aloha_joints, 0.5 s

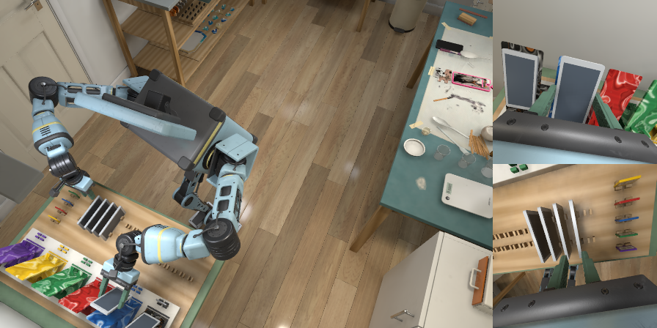R joints 149 40 -114 114 111 -73 52, 454 -160 146, 2 9 -100, 25 -96 -8, 25. L joints 144 38 -120 107 50 -66 95, 655 225 179, 79 16 -60, 21 -98 1, 67. Torso joints 395. Base. Camera 552 723 1417, -40 -32 -86, -62 79 -1
[2.512, 0.662, -2.087, 1.862, 0.867, -1.147, 1.662, 0.61, 2.592, 0.701, -1.988, 1.994, 1.939, -1.280, 0.914, 0.23, 0.395, 0.000, 0.000, 0.000]

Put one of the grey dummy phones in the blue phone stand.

[2.489, 0.657, -2.102, 1.836, 0.840, -1.127, 1.668, 0.52, 2.556, 0.661, -2.040, 2.027, 1.872, -1.278, 1.013, 0.23, 0.396, 0.000, 0.000, 0.000]
